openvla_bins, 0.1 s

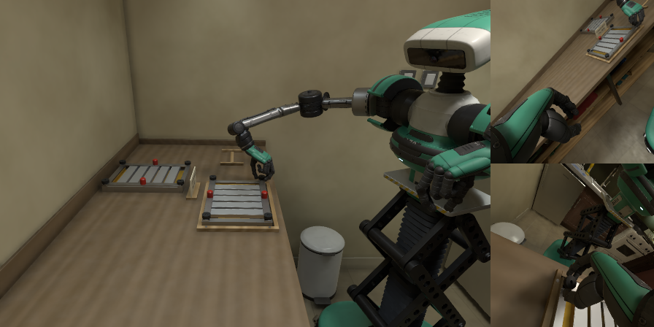R 64 52 1261, -3 93 37, 98 9 -15, 24, tips 15 27 125, 24 67 126, 6 66 126, -10 41 66, -21 39 59. L 372 77 599, -1 92 38, 98 10 -20, 16, tips 15 -31 125, 23 -61 126, 7 -62 126, -10 -40 66, -21 -39 59. Base. Camera 573, 3 -93 -38

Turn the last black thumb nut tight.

128 128 128 127 166 143 20 128 128 128 128 129 128 128 131 127 128 128 128 128 128 128 128 128 128 128 128 128 42 128 128 128 128 128 128 128 128 128 128 128 128 128 128 128 128 128 128
